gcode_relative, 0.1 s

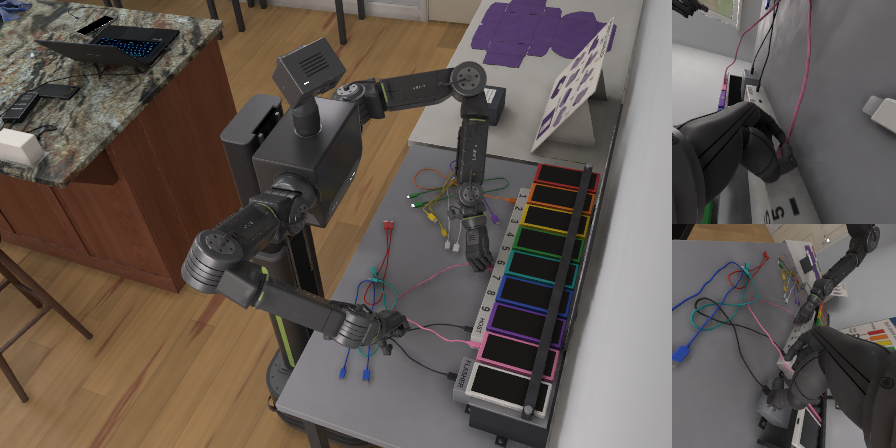R 383 -348 161, 34 0 -94, 0 100 1, 16, tips 14 19 91, 14 59 92, 6 37 62, -8 34 55, -18 33 50. L 492 34 19, 51 0 -86, 0 100 0, 0, tips 16 -31 89, 16 -42 91, 5 -37 54, -8 -34 48, -18 -35 44. Base. Camera 712 -1091 1370, -35 61 -71, 91 39 -11

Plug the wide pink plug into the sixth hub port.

T1 G91 G1 X0.0 Y0.0 Z0.0 A0.0 B0.0 C0.0 S16.1
T2 G91 G1 X-1.6 Y-0.7 Z0.2
T2 M100 (little) -0.3 -0.7 -1.1
